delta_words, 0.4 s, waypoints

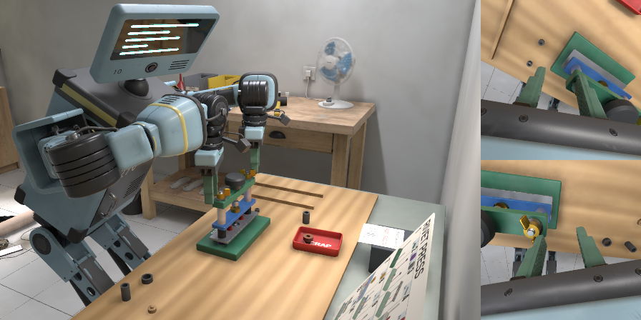R -72 402 884, 1 100 0, -12 0 -99, 44. L 40 402 1087, 1 100 0, -12 0 -99, 44. Base. Camera 1390, 0 33 94, 100 1 0

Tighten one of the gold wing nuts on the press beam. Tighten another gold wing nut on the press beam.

R right 21 away 24 tipaway 0 open 1 L left 21 near 25 tipaway 0 open 1 B500500500
